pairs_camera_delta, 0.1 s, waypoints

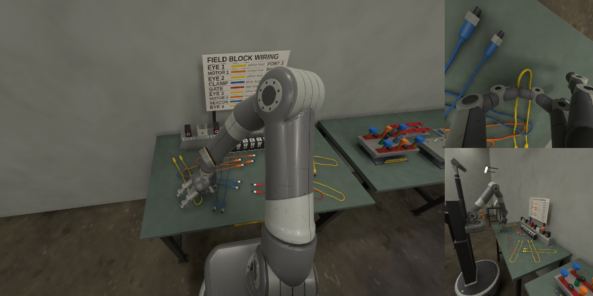R -111 229 852, -24 71 66, -86 15 -48, 0, tips 0 -12 158, 30 100 174, 0 7 161, -30 100 174. Base. Head -8 47. Camera 814, 0 -68 -73

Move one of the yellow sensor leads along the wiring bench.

position x=+0 y=-43 z=-55 rotation rx=+0.3 ry=+0.2 rz=-0.1 thumb thumb_x=+0 thumb_y=+14 thumb_z=-9 index index_x=+0 index_y=-5 index_z=+2 middle middle_x=+0 middle_y=-24 middle_z=-17 ring ring_x=+0 ring_y=-5 ring_z=+2 | base forward=+0 left=+0 turn_left=+0.0 | head pan=+0.3 tilt=+0.2
